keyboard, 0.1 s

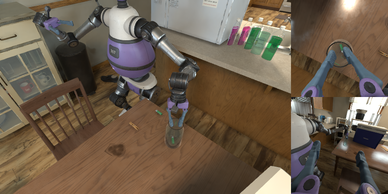R -491 354 999, 89 7 -46, -47 11 -88, 100. L 132 615 477, -2 95 -32, -100 0 6, 21. Camera 1546, -1 68 73, 100 2 0

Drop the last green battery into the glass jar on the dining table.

L> z5
